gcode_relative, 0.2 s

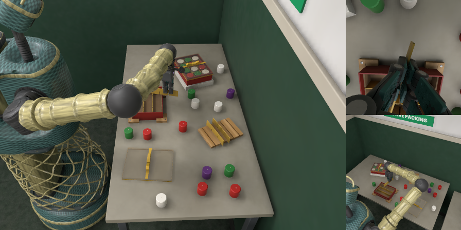R 663 106 119, 2 0 -100, -18 -98 0, 2. Base. Camera 698 -1057 1098, -1 71 -71, 100 2 1

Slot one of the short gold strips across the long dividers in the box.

G91 G1 X-39.8 Y21.4 Z-0.6 A-0.1 B0.0 C6.0 S0.0
